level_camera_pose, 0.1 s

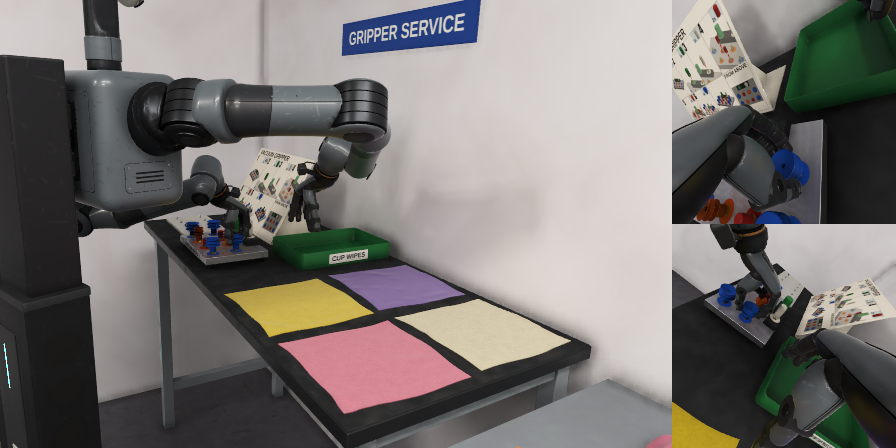R -67 305 1272, -1 100 0, -53 -1 85, 96, tips 17 -13 122, 29 106 123, 6 107 125, -18 107 121. L -264 382 1364, -1 100 0, -42 0 -91, 31, tips 16 -22 123, 26 -70 125, 6 -70 125, -14 -43 57. Base. Camera 452, 1 24 97, 100 -4 0
R483576568499600500447499585096t500500500i500500500m500500500r500500500 L434596591499600500458500409031t500500500i500500500m500500500r500500500 B500500500

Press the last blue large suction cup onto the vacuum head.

Lt500501500i500499500m500499500r500501500
